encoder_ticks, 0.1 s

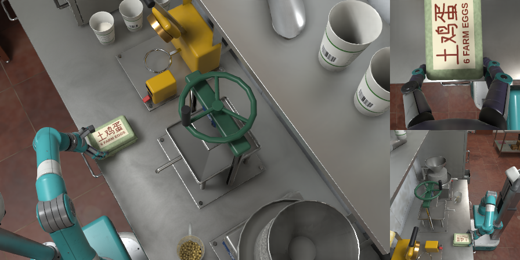R joints -78 25 92 -58 71 167, 268 397 59, 56 1 -83, 0 -100 -1, 93, tips 0 -55 122, 10 52 123, -10 52 123. Torso joints 373. Camera 282 -214 1476, 20 31 -93, 86 -52 1
1157,2335,3099,1385,2859,3953,93,0,-55,122,10,52,123,-10,52,123,373

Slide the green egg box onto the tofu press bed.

1157,2334,3099,1385,2859,3953,77,0,-46,125,10,40,124,-10,41,125,373
